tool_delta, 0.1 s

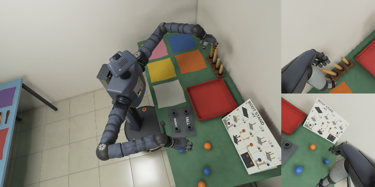R 1 1187 317, 0 100 0, 100 0 3, 96, tips 15 -12 123, 21 106 124, 4 106 125, -13 107 122, -28 104 102. L 302 1153 1042, 0 100 0, -100 0 -1, 52, tips 15 -14 125, 21 -80 126, 4 -81 125, -12 -81 122, -27 -83 109. Base. Camera 1489, -18 84 51, 98 21 0

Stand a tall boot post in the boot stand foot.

R500500500t500500500i500500500r500500500 L454488512501499497501t500500500i500500500m500500500r500500500l500500500 B500500500
